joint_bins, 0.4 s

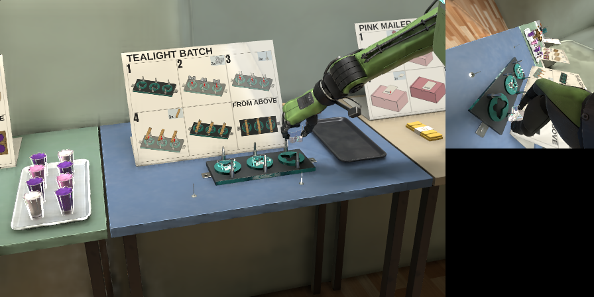R joints -37 54 109 -38 19, 331 -455 80, 8 -52 -85, 96 26 -7, 14, tips 15 27 125, 15 69 126, 7 43 68, -10 41 61. Torso joints 832. Base. Camera 340 800 648, 13 -89 -44, -99 -13 -3

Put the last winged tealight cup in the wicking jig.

137 103 108 163 93 0 128 128 128 128 128 128 128 128 128 128 128 128 128 128 128 128
